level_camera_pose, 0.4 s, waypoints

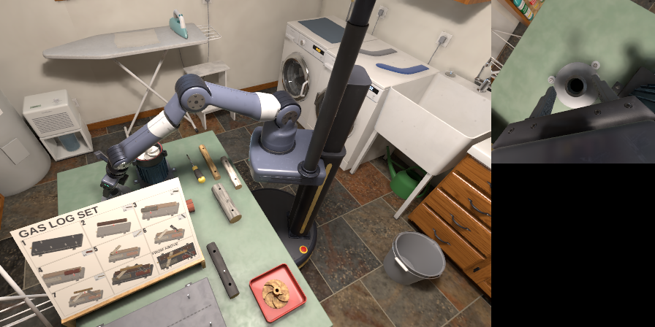R -500 861 641, -44 89 9, 20 0 98, 72. Base. Camera 1724, 3 74 68, 100 -5 0
R375715410456589509520500598072 B500500500

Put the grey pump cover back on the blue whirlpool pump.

R375716410455589509520500598072
